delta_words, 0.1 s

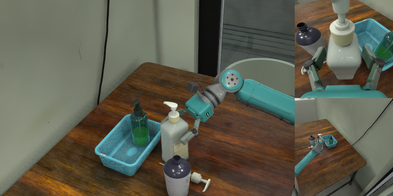R 27 711 777, -77 38 -52, -56 0 83, 82. Camera 1576, -4 60 80, 100 7 0

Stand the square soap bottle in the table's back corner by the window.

R right 0 close 33
